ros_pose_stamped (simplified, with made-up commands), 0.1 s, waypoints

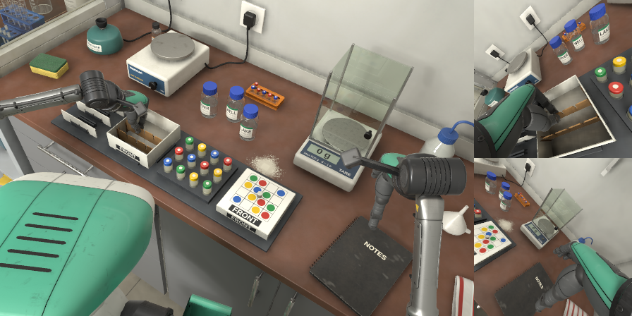R 434 -433 1138, 0 -1 -100, 100 0 0, 96, tips 15 -12 123, 21 106 124, 4 106 125, -13 107 122, -28 104 102. L 593 144 955, 0 -2 -100, -99 14 0, 0, tips 15 -39 125, 17 -51 125, 6 -45 64, -10 -42 58, -22 -41 52. Base. Camera -67 -270 1724, 64 14 -76, 30 -95 8
right_pose: {position: {x: 0.4339, y: -0.4327, z: 1.1382}, orientation: {x: 0.707, y: 0.707, z: -0.002, w: 0.004}}
right_gripper: {position: 0.0960}
right_thumb: {thumb_x: 0.0150, thumb_y: -0.0120, thumb_z: 0.1231}
right_index: {index_x: 0.0211, index_y: 0.1056, index_z: 0.1242}
right_middle: {middle_x: 0.0040, middle_y: 0.1063, middle_z: 0.1253}
right_ring: {ring_x: -0.0125, ring_y: 0.1067, ring_z: 0.1216}
right_little: {little_x: -0.0281, little_y: 0.1044, little_z: 0.1022}
left_pose: {position: {x: 0.5930, y: 0.1436, z: 0.9550}, orientation: {x: 0.656, y: -0.754, z: 0.008, w: 0.007}}
left_gripper: {position: 0.0000}
left_thumb: {thumb_x: 0.0152, thumb_y: -0.0392, thumb_z: 0.1251}
left_index: {index_x: 0.0169, index_y: -0.0510, index_z: 0.1254}
left_middle: {middle_x: 0.0062, middle_y: -0.0446, middle_z: 0.0641}
left_ring: {ring_x: -0.0098, ring_y: -0.0424, ring_z: 0.0575}
left_little: {little_x: -0.0217, little_y: -0.0414, little_z: 0.0522}
base: {forward: 0.0000, left: 0.0000, turn_left: 0.000}

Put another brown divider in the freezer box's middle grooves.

right_pose: {position: {x: 0.4347, y: -0.4319, z: 1.1386}, orientation: {x: 0.707, y: 0.707, z: 0.000, w: -0.001}}
left_pose: {position: {x: 0.5930, y: 0.1436, z: 0.9490}, orientation: {x: 0.656, y: -0.754, z: 0.011, w: 0.007}}
left_thumb: {thumb_x: 0.0176, thumb_y: -0.0510, thumb_z: 0.1212}
left_index: {index_x: 0.0175, index_y: -0.0457, index_z: 0.1236}
left_middle: {middle_x: 0.0063, middle_y: -0.0447, middle_z: 0.0641}
left_ring: {ring_x: -0.0099, ring_y: -0.0426, ring_z: 0.0575}
left_little: {little_x: -0.0214, little_y: -0.0414, little_z: 0.0520}
base: {forward: -0.0002, left: 0.0001, turn_left: 0.000}
